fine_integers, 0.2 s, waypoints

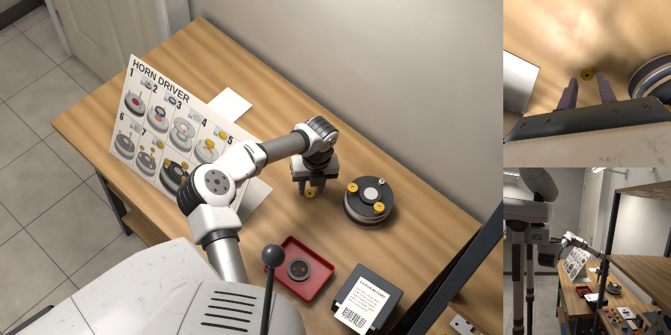R 670 365 838, -7 -4 -100, 85 -53 -4, 36. Base. Camera 97 -155 2195, 31 42 -85, 79 -62 -1
67039,36543,83770,-27403,-15287,1319,3559,0,0,0

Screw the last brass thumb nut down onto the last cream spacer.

67013,36614,83827,-26226,-17044,42,3559,-2,7,0
